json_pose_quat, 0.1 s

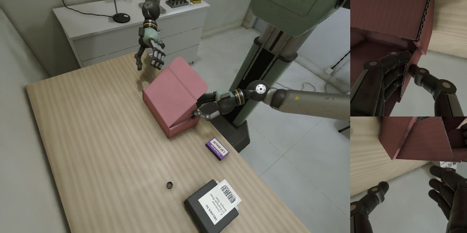R 582 -208 162, 53 66 -53, -44 75 49, 67, tips 0 -43 145, 23 42 147, 0 42 147, -23 42 147. L 544 60 117, 80 -45 -40, 41 89 -20, 0, tips 0 8 143, 23 -5 146, 0 -7 146, -23 -8 147. Base. Camera 880 279 625, -41 -39 -82, -78 62 10
{"right": {"position": [0.582, -0.208, 0.162], "rotation": [0.355, -0.120, 0.865, 0.333], "gripper": 0.067, "thumb": [0.000, -0.043, 0.145], "index": [0.023, 0.042, 0.147], "middle": [0.000, 0.042, 0.147], "ring": [-0.023, 0.042, 0.147]}, "left": {"position": [0.544, 0.060, 0.117], "rotation": [0.510, 0.125, 0.828, -0.195], "gripper": 0.000, "thumb": [0.000, 0.008, 0.143], "index": [0.023, -0.005, 0.146], "middle": [0.000, -0.007, 0.146], "ring": [-0.023, -0.008, 0.147]}, "base": [0.000, 0.000, 0.000]}

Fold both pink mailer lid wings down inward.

{"right": {"position": [0.611, -0.186, 0.154], "rotation": [0.293, -0.132, 0.867, 0.380], "gripper": 0.089, "thumb": [0.000, -0.056, 0.145], "index": [0.023, 0.054, 0.147], "middle": [0.000, 0.054, 0.147], "ring": [-0.023, 0.054, 0.147]}, "left": {"rotation": [0.513, 0.124, 0.826, -0.197], "thumb": [0.000, -0.016, 0.130], "index": [0.023, 0.008, 0.140], "middle": [0.000, 0.010, 0.138], "ring": [-0.023, 0.013, 0.135]}}
